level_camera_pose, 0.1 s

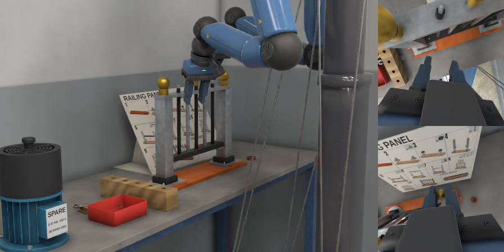R 73 151 2032, -39 86 32, 67 3 74, 19. L 15 204 1691, -16 93 34, 91 0 42, 38. Base. Camera 483, 0 17 99, 100 1 0
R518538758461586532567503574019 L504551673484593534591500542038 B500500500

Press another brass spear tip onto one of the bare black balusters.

R513534746460586530565503576000
